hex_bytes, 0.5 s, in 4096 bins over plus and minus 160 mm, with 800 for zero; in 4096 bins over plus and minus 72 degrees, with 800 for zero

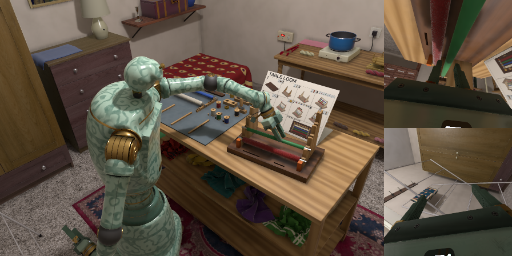R -635 1100 848, -74 -40 54, -8 85 53, 110. L 372 856 1141, 45 82 -35, 62 0 79, 30. Base. Camera 1767, -4 56 83, 100 7 0

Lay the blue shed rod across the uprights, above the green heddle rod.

80080080080080080000070680E52F7FA80B804BAE800800800
